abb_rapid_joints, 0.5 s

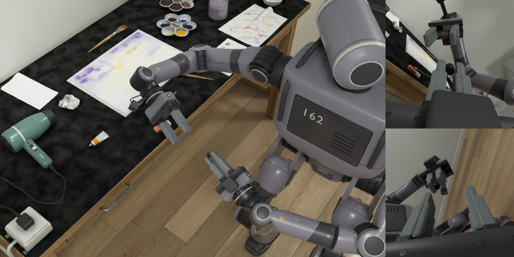R joints -18 61 34 107 -48 83 -7, 351 -347 937, 25 91 -34, 42 -42 -80, 46. L joints 49 0 -73 78 -24 33 118, 352 -230 918, -19 -95 24, -69 31 65, 14. Torso joints 271. Camera 1008 199 1945, -52 -40 -75, -61 79 1
T_ROB_R: MoveAbsJ [-17.8,61.1,34.0,107.1,-47.7,82.9,-7.4], vmax, fine, tool0;
T_ROB_R: g_MoveTo 45.9;
T_ROB_L: MoveAbsJ [49.4,0.4,-73.4,78.1,-23.6,32.7,118.1], vmax, fine, tool0;
T_ROB_L: g_MoveTo 13.7;
Set_torso [270.5];

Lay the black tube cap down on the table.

T_ROB_R: MoveAbsJ [-15.4,58.7,26.0,114.7,-46.1,75.1,-5.8], vmax, fine, tool0;
T_ROB_L: g_MoveTo 10.2;
